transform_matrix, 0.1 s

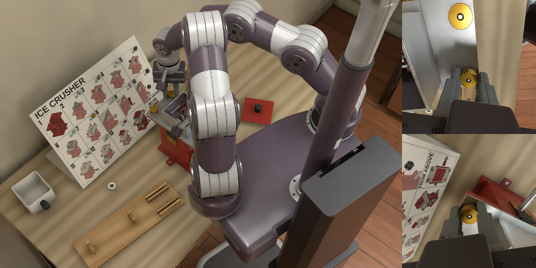R 494 49 173, 0 0 -100, -59 -81 0, 24. L 288 77 178, 0 0 -100, -100 3 0, 25. Base. Camera -363 520 1364, 47 -32 -83, -57 -82 0
right matrix: 0.809 -0.588 -0.001 0.494 -0.588 -0.809 -0.001 0.049 -0.001 0.002 -1.000 0.173; gripper: 0.024
left matrix: -0.027 -1.000 -0.004 0.288 -1.000 0.027 0.002 0.077 -0.002 0.004 -1.000 0.178; gripper: 0.025
base: 0.000 0.000 0.000

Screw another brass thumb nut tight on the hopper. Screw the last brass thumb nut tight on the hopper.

right matrix: 0.415 -0.910 -0.012 0.491 -0.910 -0.415 -0.004 0.050 -0.002 0.012 -1.000 0.174; gripper: 0.000
left matrix: -0.520 -0.854 -0.004 0.289 -0.854 0.520 0.004 0.076 -0.001 0.005 -1.000 0.177; gripper: 0.000
